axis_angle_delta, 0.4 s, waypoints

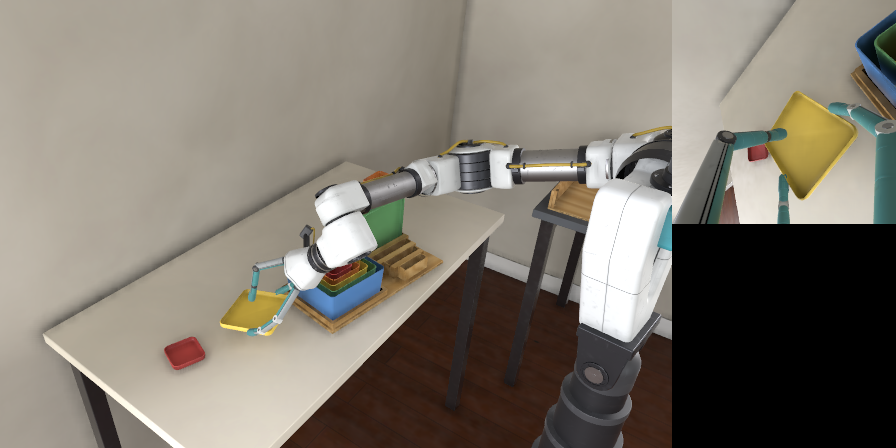R 601 338 92, 67 29 -69, -61 -32 -73, 87, tips 0 -2 198, 65 38 199, -64 36 199. Base. Camera -164 867 844, 60 -60 -53, -71 -71 1

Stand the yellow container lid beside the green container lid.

position: -1.2 -5.8 6.6; rotation: -0.71 -0.13 0.69 31.2; gripper: 7.2; thumb: 0.0 0.0 0.0; index: -1.9 -0.3 0.2; middle: 1.9 -0.3 0.1
base: 0.0 0.0 0.0
